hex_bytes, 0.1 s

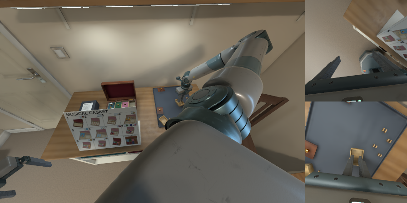R 250 721 572, 0 100 0, 91 0 41, 19. L -551 579 8, 0 100 0, 64 0 76, 128. Base. Head -50 52. Camera 769, 0 79 61, 100 0 0

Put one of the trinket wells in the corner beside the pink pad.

802801832800800800DA4800800800800800800000800800800800800
